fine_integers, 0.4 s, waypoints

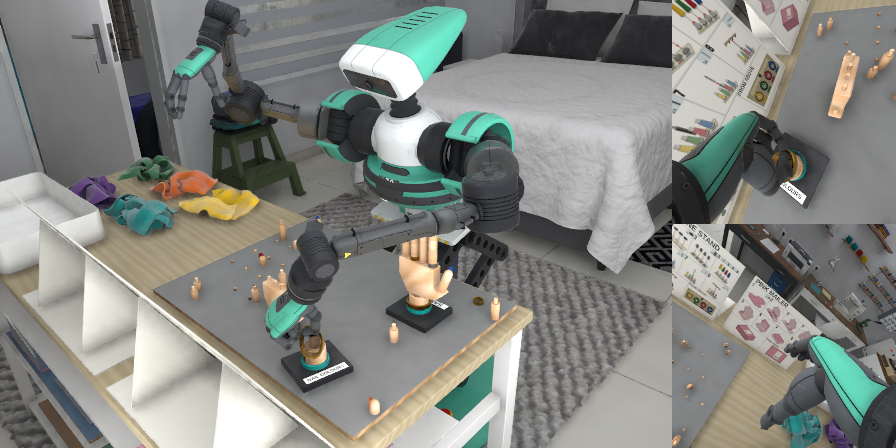R 461 -302 1192, 0 -1 -100, 100 0 0, 96, tips 15 -12 123, 21 106 124, 4 106 125, -13 107 122, -28 104 102. L 613 202 877, -37 5 -93, -63 72 29, 0, tips 17 -38 106, 20 -51 108, 7 -45 64, -10 -43 57, -22 -42 52. Base. Camera 1127 875 1512, -60 -67 -44, -72 69 -6
46113,-30196,119233,22189,22164,-75,9600,1493,-1202,12307,2112,10563,12425,394,10632,12533,-1255,10667,12163,-2815,10435,10223,61271,20237,87697,10335,-25973,-2590,0,1708,-3833,10588,2029,-5125,10785,683,-4504,6384,-1015,-4288,5695,-2214,-4163,5182,0,0,0

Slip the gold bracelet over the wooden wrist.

46137,-30174,119237,22188,22164,-77,9600,1492,-1200,12307,2112,10562,12425,393,10631,12533,-1256,10666,12164,-2816,10434,10224,61311,20143,87681,10365,-26014,-2622,746,1717,-3033,10630,1785,-6341,10768,584,-4542,7138,-965,-4125,6313,-2149,-4012,5712,0,0,0
